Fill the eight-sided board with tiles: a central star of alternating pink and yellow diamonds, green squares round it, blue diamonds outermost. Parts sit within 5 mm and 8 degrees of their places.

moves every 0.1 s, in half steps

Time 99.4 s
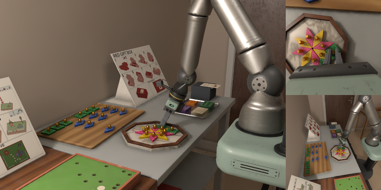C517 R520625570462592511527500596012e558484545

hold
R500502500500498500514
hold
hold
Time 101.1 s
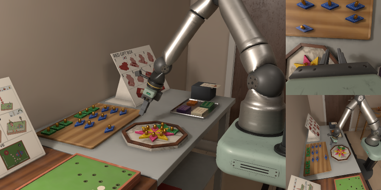C517 R496618587465593511530500595026e571491566

R417498557500504500500
R419500558499502498500
R420500560499502498500
R419500558500504500500e469564539
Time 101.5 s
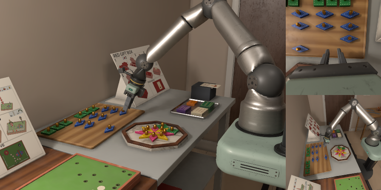C517 R480618599466593511532500595026e567504577

R419500558502504499500
R418500561502504499500
R417500559500504500500
R420500560500504500500
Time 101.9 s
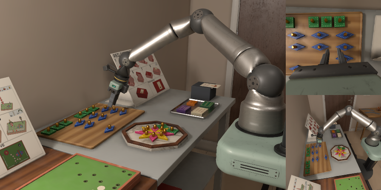C517 R460618613468594512535500594026e557519583

R418500561
R417498559502504499500
R425498556500504497500
R433500547
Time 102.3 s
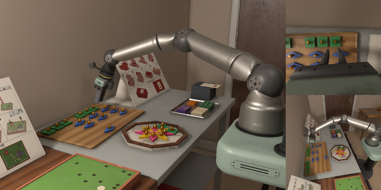C517 R444618626470595512537500593026e542538582

R451510535500504500500
R470518523
R487512513
hold
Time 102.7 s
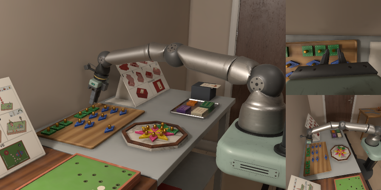C517 R438621629470595512539501592026e532552576

hold
hold
hold
R498516501
R498532501
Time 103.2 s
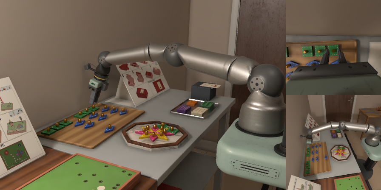C517 R438621630470595512539500592026e532553576

R499530498
R500516500
R500508500
hold
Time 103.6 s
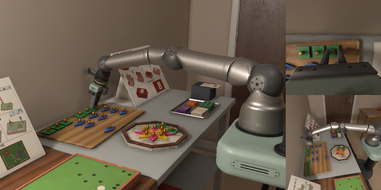C517 R438627630470595512539500592026e532555576

hold
R500500500500500500474
hold
hold
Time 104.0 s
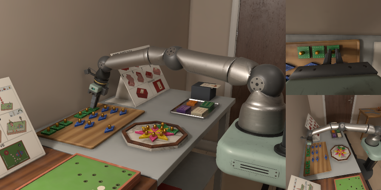C517 R438627630470595512539500592012e532555576

hold
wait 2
R500488500
R502474499
R509464493
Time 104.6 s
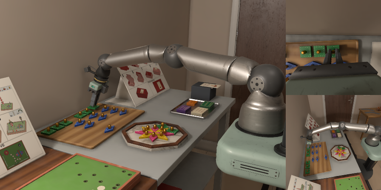C517 R438623629470594513539500592012e532553576

R518460484503502500500e537436525
R537462469e558410529
R553468454501502502500e568394523
R567482443501502502500e567396511
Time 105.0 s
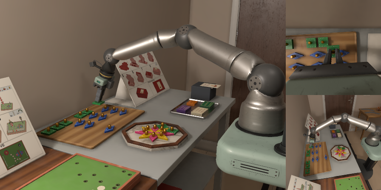C517 R447615622469594515541499591012e543535581

R574496435500502500500e560406499
R577502433500502500500e551412488
R577502433502502499500e544418478
R577502433502502499500e536424472
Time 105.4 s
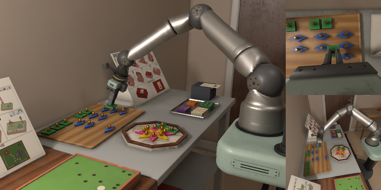C517 R464616607469593517542497591012e555514579

R575502434502502499500e530428464
R575502434500504500500e524432456
R574502432500504500500e518434448
R575500434502502499500e512436440
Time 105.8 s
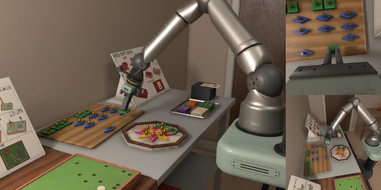C517 R480616593469593519545497589012e561499569

R575500434502502499500e507440434
R574500435503502500500e501444423
R571500438503502500500e492450415
R552502452e488466429
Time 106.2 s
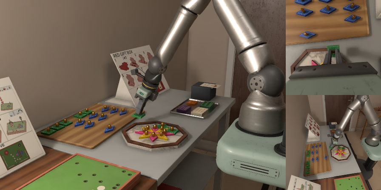C517 R496615579468592521546495589012e561486552

R532502473
R522502483500502500500
R524504479500502500500
R523504477e462492425
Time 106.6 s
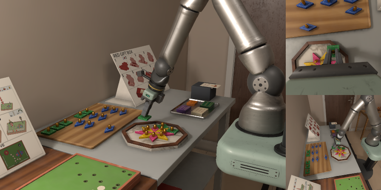C517 R502616574469592521546495588012e557482540

R521506481502502499500e451500414
R519512482e447508422
R514514489503502500500e462512448
Re483508478
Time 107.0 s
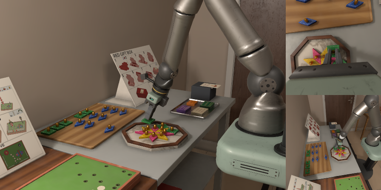C517 R505618571469592523548494588012e547483524

hold
hold
hold
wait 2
R498510501
